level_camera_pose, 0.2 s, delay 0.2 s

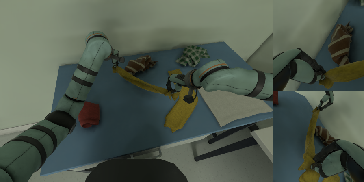R 149 433 304, 0 100 0, -56 -1 83, 0, tips 15 35 103, 18 47 105, 7 45 105. L -102 432 459, 0 100 0, -14 0 -99, 0, tips 11 -36 104, 18 -38 104, 3 -41 105. Base. Head 0 48. Camera 1365, 0 82 57, 100 0 0
R537608326500600500444499583000t500500500i500500500m500500500 L474608365500600500486500401000t500500500i500500500m500500500 B500500500 E500500

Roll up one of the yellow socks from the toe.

R538608326500600500444499583000t504534478i498475486m497488493 L475608365500600500486500401001t508463474i495524483m502514491 B503483478
